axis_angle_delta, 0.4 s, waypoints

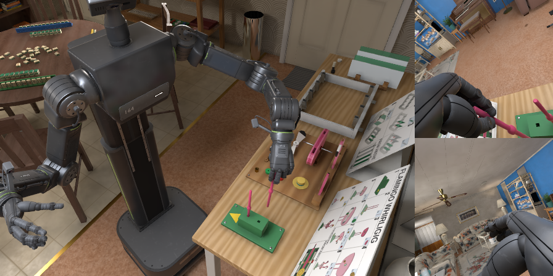R 345 -409 384, 67 70 -24, 73 -58 35, 81, tips 13 -10 103, 18 89 104, 3 90 105, -11 90 102, -24 88 86. L 569 119 259, 0 -2 -100, -65 76 -2, 0, tips 12 -33 104, 20 -43 105, 6 -46 105, -8 -35 48, -18 -35 44. Base. Camera 868 -386 981, -54 47 -70, 69 73 -4

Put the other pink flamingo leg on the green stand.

right position: 0.0 0.0 0.0; rotation: -0.20 -0.94 0.27 0.1
left position: -0.5 -4.0 -3.3; rotation: 0.10 0.02 -1.00 7.5; thumb: -0.1 -0.8 -0.3; index: -0.1 0.1 -0.1; middle: -0.1 0.7 -0.3; ring: 0.0 -0.1 -0.1; little: 0.0 0.0 0.0
